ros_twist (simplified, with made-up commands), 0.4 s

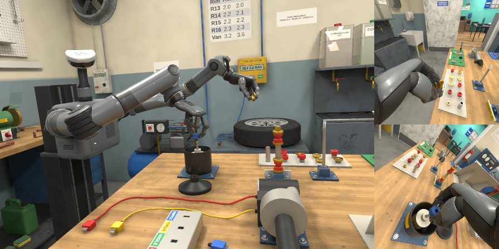R 609 -89 157, 0 0 -100, 99 -17 0, 22, tips 17 27 124, 25 65 125, 6 66 125, -14 43 57. L 800 149 266, 34 -46 -82, -81 -59 0, 8, tips 16 -32 123, 25 -59 125, 6 -55 125, -14 -43 56. Base. Camera 902 -1044 374, -32 93 -18, 95 31 -7

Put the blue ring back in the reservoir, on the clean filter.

right_twist: {linear: {x: 0.001, y: 0.001, z: -0.089}, angular: {x: 0.00, y: 0.00, z: 0.00}}
right_gripper: {position: 0.006}
right_thumb: {thumb_x: 0.000, thumb_y: 0.000, thumb_z: 0.000}
right_index: {index_x: 0.000, index_y: 0.000, index_z: 0.000}
right_middle: {middle_x: 0.000, middle_y: 0.000, middle_z: 0.000}
right_ring: {ring_x: 0.000, ring_y: 0.000, ring_z: 0.000}
left_twist: {linear: {x: 0.000, y: 0.000, z: 0.000}, angular: {x: 0.00, y: 0.00, z: 0.00}}
left_gripper: {position: 0.000}
left_thumb: {thumb_x: 0.000, thumb_y: 0.000, thumb_z: 0.000}
left_index: {index_x: 0.000, index_y: 0.000, index_z: 0.000}
left_middle: {middle_x: 0.000, middle_y: 0.000, middle_z: 0.000}
left_ring: {ring_x: 0.000, ring_y: 0.000, ring_z: 0.000}
cmd_vel: {linear: {x: 0.000, y: 0.000}, angular: {z: 0.000}}
